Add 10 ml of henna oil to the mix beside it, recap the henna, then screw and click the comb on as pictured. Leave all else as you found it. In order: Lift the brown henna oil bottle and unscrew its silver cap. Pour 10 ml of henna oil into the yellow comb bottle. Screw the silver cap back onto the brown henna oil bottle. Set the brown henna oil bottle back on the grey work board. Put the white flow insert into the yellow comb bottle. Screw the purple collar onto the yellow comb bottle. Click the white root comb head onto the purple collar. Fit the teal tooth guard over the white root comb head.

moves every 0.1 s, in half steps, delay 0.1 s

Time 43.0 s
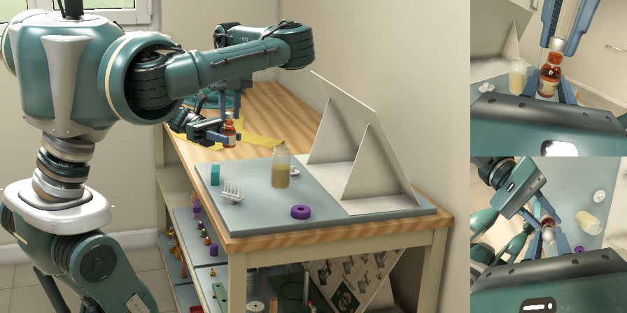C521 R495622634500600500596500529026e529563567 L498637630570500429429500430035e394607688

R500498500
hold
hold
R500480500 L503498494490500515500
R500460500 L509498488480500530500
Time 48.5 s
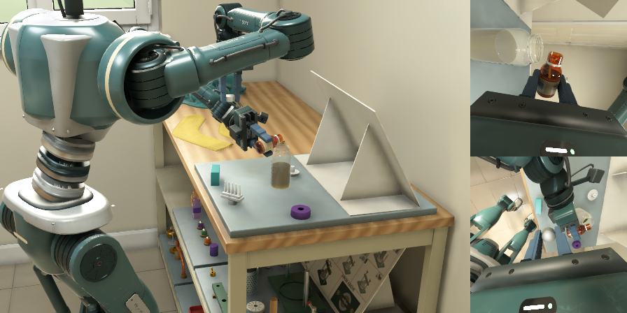C521 R495611634500600500596500529026e529558566 L522638619555522419494405470035e431584676

hold
hold
hold
hold
hold
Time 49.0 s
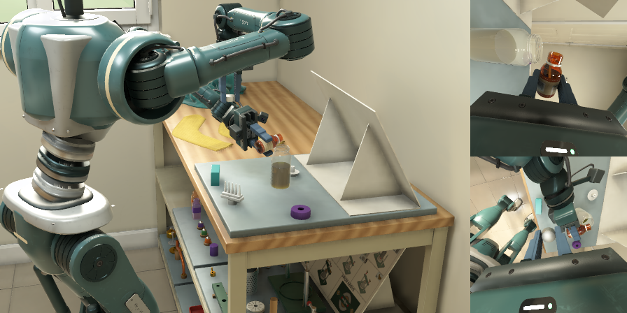C521 R495611634500600500596500529026e529558566 L522638619555522419494405470035e431584676

hold
hold
hold
hold
hold
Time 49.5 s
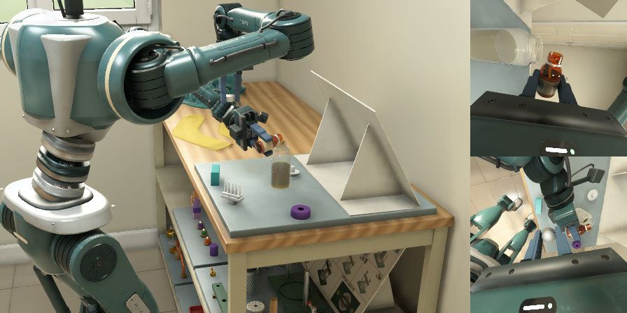C521 R495611634500600500596500529026e529558566 L522638619555522419494405470035e431584676

hold
hold
hold
hold
hold
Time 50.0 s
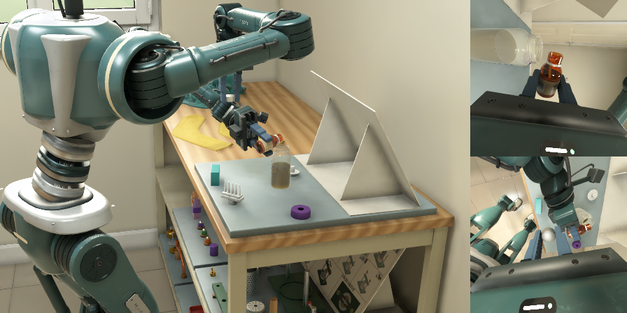C521 R495611634500600500596500529026e529558566 L522638619555522419494405470035e431584676

hold
hold
hold
hold
hold
